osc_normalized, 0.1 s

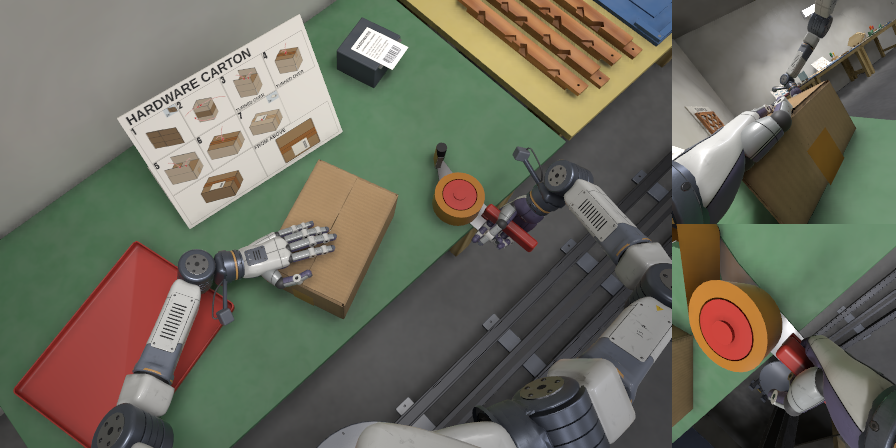R 420 -430 813, -25 92 -30, 32 -22 -92, 21, tips 18 21 124, 21 81 125, 5 33 93, -9 30 93, -19 33 101. L 521 -49 851, -13 -58 -80, 4 81 -59, 35, tips 63 -91 63, 26 -136 104, 4 -147 108, -16 -139 104, -38 -120 89. Base. Camera 140 46 2030, 34 -16 -93, -43 -90 0

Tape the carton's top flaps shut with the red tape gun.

[0.000, 0.000, 0.000, 0.000, 0.000, 0.000, 1.00, 0.013, 0.074, -0.040, 0.000, 0.000, 0.000, 0.000, -0.008, -0.024, 0.002, -0.015, -0.027, 0.006, -0.013, -0.010, 0.000, 0.000, 0.000, 0.000, 0.000, 0.000, 0.31, 0.000, 0.000, 0.000, 0.000, 0.000, 0.000, 0.000, 0.000, 0.000, 0.000, 0.000, 0.000, 0.000, 0.000, 0.000, 0.000, 0.000, 0.000]
